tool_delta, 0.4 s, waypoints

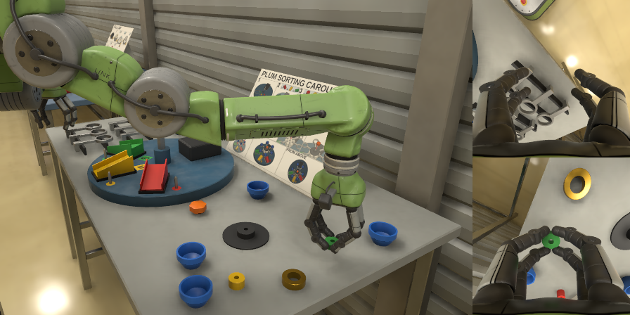R 182 431 618, 0 100 0, -88 0 47, 2, tips 19 -9 145, 18 9 144, -18 9 144, -18 -9 144. L -597 386 1218, 0 100 0, -99 0 17, 72, tips 18 44 146, 18 -44 147, -18 -44 146, -18 44 147. Base. Camera 489, 0 39 92, 100 0 0

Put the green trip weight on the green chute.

R475633485500500500498t500504499i500494498m500494497r500507497 L500500500500500500501t500501500i500500500m500499500r500501500 B500500500
